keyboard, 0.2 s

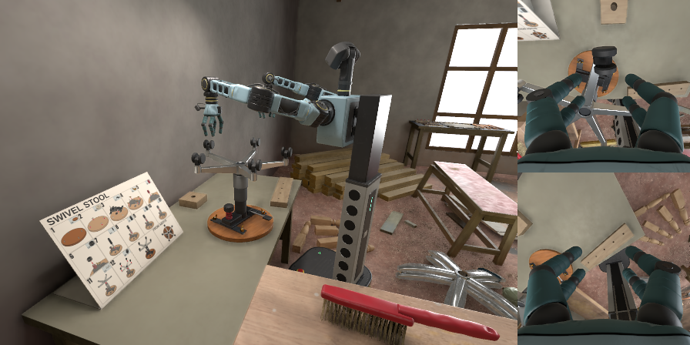R 57 200 1630, 0 100 0, 80 0 59, 58, tips 19 -37 131, 19 37 131, -19 37 131, -19 -36 131. L -216 235 1231, 2 100 -1, 34 1 94, 58, tips 19 36 131, 19 -37 131, -19 -37 131, -19 37 131. Base. Camera 670, 1 34 94, 100 -2 0

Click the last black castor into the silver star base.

R> s1 x1 L> d41 r20 s19 i1 x1
